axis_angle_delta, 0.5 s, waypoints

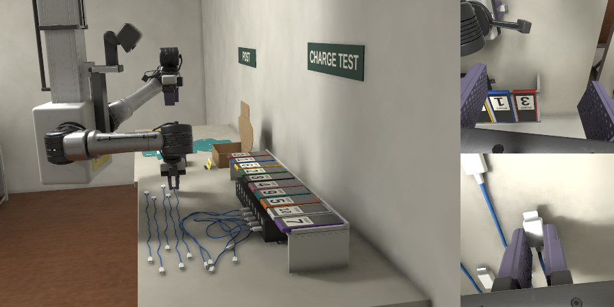R 338 91 31, -2 11 -99, 98 21 0, 16. L 330 207 347, 0 0 -100, 0 100 0, 94. Base. Camera 685 -1866 613, -6 97 -23, 100 5 -3

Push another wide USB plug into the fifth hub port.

right position: 3.9 -7.9 6.7; rotation: -0.01 0.00 -1.00 26.0; gripper: 0.0
left position: 0.0 0.0 0.0
base: 0.0 0.0 0.0
